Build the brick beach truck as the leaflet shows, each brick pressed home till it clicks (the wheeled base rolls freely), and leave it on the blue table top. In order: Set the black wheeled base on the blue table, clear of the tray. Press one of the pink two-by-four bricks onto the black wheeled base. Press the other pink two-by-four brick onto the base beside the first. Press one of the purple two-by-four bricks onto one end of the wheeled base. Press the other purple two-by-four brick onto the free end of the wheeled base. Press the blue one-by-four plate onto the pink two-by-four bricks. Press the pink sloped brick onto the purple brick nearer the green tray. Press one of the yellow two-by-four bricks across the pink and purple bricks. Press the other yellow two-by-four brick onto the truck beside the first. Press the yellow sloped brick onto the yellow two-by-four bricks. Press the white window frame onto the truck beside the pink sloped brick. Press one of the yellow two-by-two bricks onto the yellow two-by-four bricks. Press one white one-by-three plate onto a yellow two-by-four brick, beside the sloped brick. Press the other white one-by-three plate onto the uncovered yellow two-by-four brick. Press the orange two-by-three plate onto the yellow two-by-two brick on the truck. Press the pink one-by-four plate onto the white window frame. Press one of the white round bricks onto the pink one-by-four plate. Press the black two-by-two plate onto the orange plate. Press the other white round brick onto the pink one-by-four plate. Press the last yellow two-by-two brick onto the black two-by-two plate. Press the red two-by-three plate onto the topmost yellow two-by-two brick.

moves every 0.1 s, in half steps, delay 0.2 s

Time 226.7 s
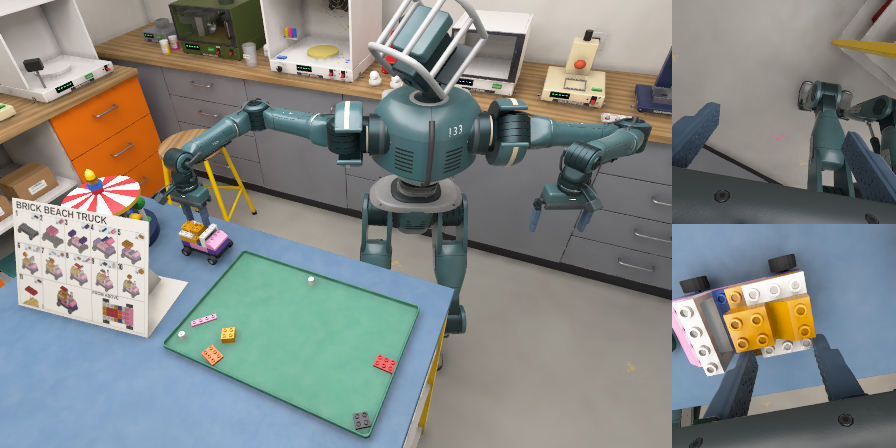C540 R388705496500600498409501541050e432650557 L636692460500600500400500505110e691653509

R531450458500500500496
R549472436e488504475
R560496424
R567510417
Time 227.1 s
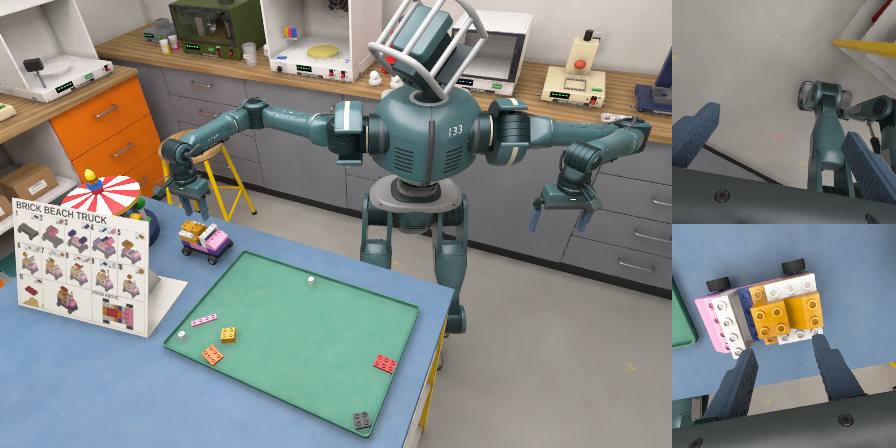C540 R391696492500600497409501541047e431648556 L636692461500600500400500505110e691652509

R567514417
R564516415498502499500
R559516414
R553516413500506500500
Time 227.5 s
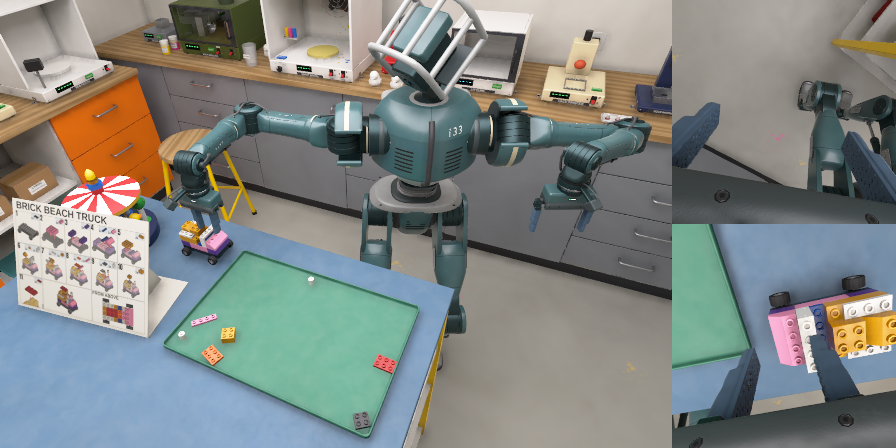C540 R406697474500600498409501541046e426648544 L636692461500600500400500505110e691653509

R548516407500510500500
R540516404500514500500
R531516402500514500500
R522516398500514500500
